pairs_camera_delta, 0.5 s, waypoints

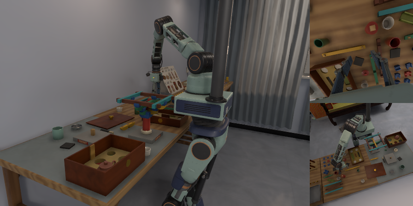R 12 -45 1629, 1 97 23, 41 -22 89, 71. Base. Camera 1273, 3 -97 -25

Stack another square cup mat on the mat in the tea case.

position x=+130 y=+16 z=+132 rotation rx=+1.3 ry=+4.2 rz=+3.0 | base forward=+0 left=+0 turn_left=+0.0
